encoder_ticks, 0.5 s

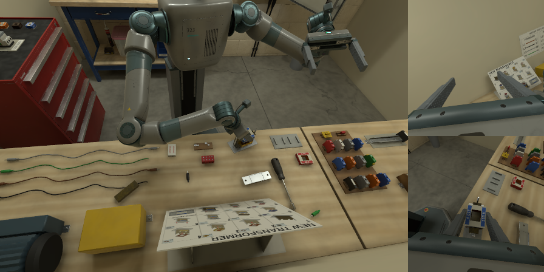R joints 61 24 -66 111 -102 73 -16, 521 78 83, -4 61 -79, 100 6 0, 57. L joints 44 56 -8 140 -126 63 22, 595 259 445, 88 -46 -7, -47 -86 -22, 128. Torso joints 721. Base. Camera 900 -340 775, -51 27 -82, 38 92 6
2740,2323,1300,3314,890,2878,1867,57,2552,2687,1953,3640,612,2762,2300,128,721,0,0,2048

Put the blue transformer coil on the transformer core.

2726,2325,1294,3307,879,2867,1855,50,2551,2688,1953,3640,612,2762,2300,128,721,0,0,2048
